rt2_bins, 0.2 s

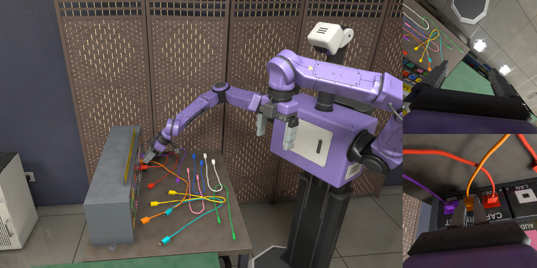R 533 -553 58, 55 -32 -77, 50 87 0, 20. L 412 78 411, 0 0 -100, 0 100 0, 94. Camera 1051 576 821, -53 -71 -46, -81 59 1

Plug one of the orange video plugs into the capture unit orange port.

0 124 130 130 129 131 128 255 128 128 128 128 128 128 0
